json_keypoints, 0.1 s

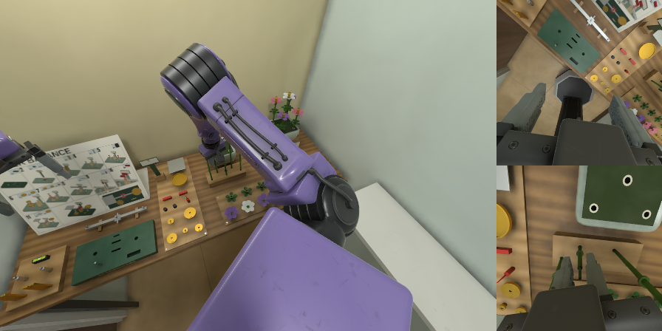R 504 -387 110, 8 -2 -100, -27 -96 0, 22. L 565 38 405, 0 0 -100, 0 -100 0, 94. Base. Head -55 52. Camera 93 -61 730, 35 -50 -79, -82 -57 0
{"right": {"points": [493.7, -384.5, 229.5, 509.0, -367.4, 109.9, 498.0, -407.5, 110.0]}, "left": {"points": [564.8, 38.0, 524.7, 564.8, -19.1, 404.7, 564.8, 94.9, 404.6]}, "base": [0.0, 0.0, 0.000], "head": [-0.958, 0.911]}

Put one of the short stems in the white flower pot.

{"right": {"points": [493.7, -384.7, 229.5, 506.3, -378.1, 109.9, 501.0, -397.4, 109.9]}, "left": {"points": [564.9, 37.8, 524.5, 565.0, -19.2, 404.5, 564.9, 94.8, 404.5]}, "head": [-0.956, 0.911]}
